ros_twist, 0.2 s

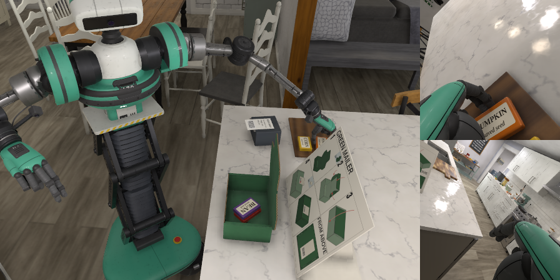R 461 -338 331, 32 12 -94, 88 32 34, 96, tips 15 -12 123, 23 106 124, 6 106 125, -10 40 67, -21 39 60. L 420 703 26, 0 0 -100, -67 -75 0, 47, tips 15 -15 124, 23 -77 125, 7 -77 125, -10 -40 60, -21 -40 54. Base. Camera 1184 -307 961, -68 40 -62, 51 86 0

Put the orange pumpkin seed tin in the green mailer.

right_twist: {linear: {x: 0.000, y: 0.000, z: 0.000}, angular: {x: 0.00, y: 0.00, z: 0.00}}
right_gripper: {position: 0.096}
right_thumb: {thumb_x: 0.000, thumb_y: 0.000, thumb_z: 0.000}
right_index: {index_x: 0.000, index_y: 0.000, index_z: 0.000}
right_middle: {middle_x: 0.000, middle_y: 0.000, middle_z: 0.000}
right_ring: {ring_x: 0.000, ring_y: 0.000, ring_z: 0.000}
right_little: {little_x: 0.000, little_y: 0.000, little_z: 0.000}
left_twist: {linear: {x: 0.001, y: 0.000, z: 0.030}, angular: {x: 0.00, y: 0.00, z: 0.00}}
left_gripper: {position: 0.032}
left_thumb: {thumb_x: 0.000, thumb_y: 0.000, thumb_z: 0.000}
left_index: {index_x: 0.000, index_y: 0.000, index_z: 0.000}
left_middle: {middle_x: 0.000, middle_y: 0.000, middle_z: 0.000}
left_ring: {ring_x: 0.000, ring_y: -0.002, ring_z: -0.006}
left_little: {little_x: -0.003, little_y: 0.002, little_z: -0.006}
cmd_vel: {linear: {x: 0.000, y: 0.000}, angular: {z: 0.00}}
